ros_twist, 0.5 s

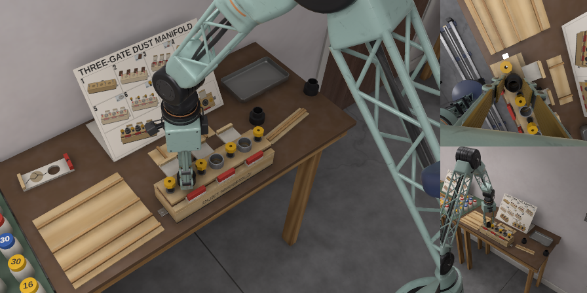R 702 184 118, 0 0 -100, 86 -51 0, 50. Camera 69 573 1117, 50 -40 -77, -61 -79 1

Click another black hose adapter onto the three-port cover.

twist: {linear: {x: 0.000, y: 0.000, z: 0.010}, angular: {x: 0.00, y: 0.01, z: 0.00}}
gripper: {position: 0.061}
